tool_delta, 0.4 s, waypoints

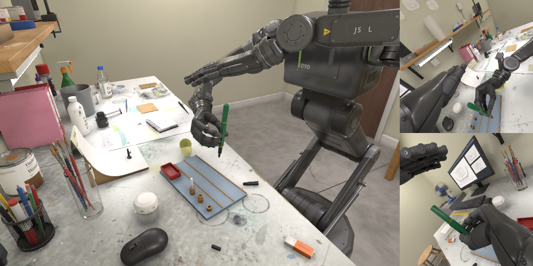R 44 349 618, 66 22 -72, -73 -4 -68, 10, tips 15 32 124, 21 56 126, 3 57 124, -12 57 121, -28 54 109. L 58 227 611, -22 95 20, 93 27 -27, 30, tips 56 -104 74, 26 -143 97, 4 -154 102, -18 -145 97, -40 -123 86. Base. Camera 511, -2 48 88, 100 4 0

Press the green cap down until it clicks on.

R500500500500500500490t503529488i499485494m501493497r500499500l500500500 L510495528524513547499t501500500i500500500m500501500r500500501l500500500 B500500500
